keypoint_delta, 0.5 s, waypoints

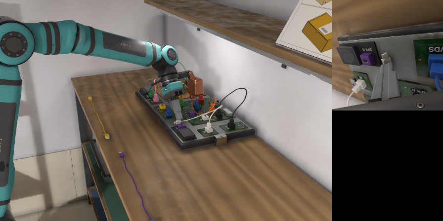R 42 560 1183, 24 86 -45, -31 51 80, 0. Base. Camera 616, 0 41 91, 100 1 0

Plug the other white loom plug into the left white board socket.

R501456489497510505475526559 B500500500
